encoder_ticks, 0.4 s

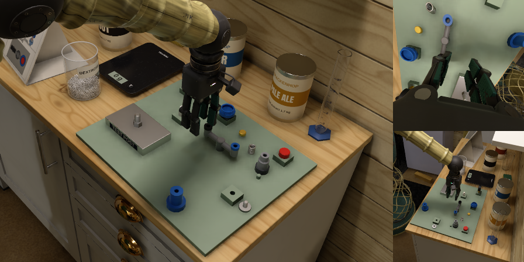R joints 143 27 6 90 -30 -56 -77, 791 -427 112, 0 1 -100, -99 13 0, 42. Torso joints 593. Camera 123 -903 827, 60 43 -68, 63 -77 6
3674,2360,2116,3074,1704,1414,1174,42,593

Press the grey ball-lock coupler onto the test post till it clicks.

3625,2410,2108,2947,1697,1358,1085,42,593
